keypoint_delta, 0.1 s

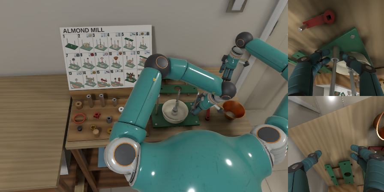R 427 790 796, -12 99 2, -18 0 -98, 74, tips 0 -46 145, 12 45 147, -12 45 146. L 263 835 619, -32 90 29, -56 6 -82, 30, tips 0 24 145, 12 -23 146, -12 -23 147. Base. Camera 890, 2 77 64, 100 -2 0

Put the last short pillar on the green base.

R500500500501500505499500496t500500500i500500500m500500500 L500490500497500496503500504t500500500i500500500m500500500 B500500500
